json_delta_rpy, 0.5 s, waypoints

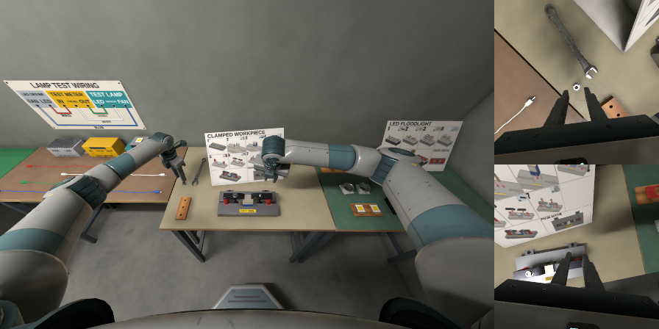R 582 -106 197, 28 -9 -95, -32 -95 0, 28. L 691 366 65, -1 -1 -100, -55 -83 1, 39. Base. Head 0 48. Camera 137 1 794, 67 0 -75, 0 -100 0

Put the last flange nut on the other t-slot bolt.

{"right": {"position": {"x": 7.5, "y": -76.5, "z": 16.9}, "rotation": {"roll": -4.9, "pitch": -14.6, "yaw": 32.6}}, "left": {"position": {"x": 0.1, "y": 0.0, "z": 0.1}, "rotation": {"roll": 0.1, "pitch": -0.2, "yaw": 0.0}}, "base": {"forward": -0.2, "left": 0.0, "turn_left": 0.0}}
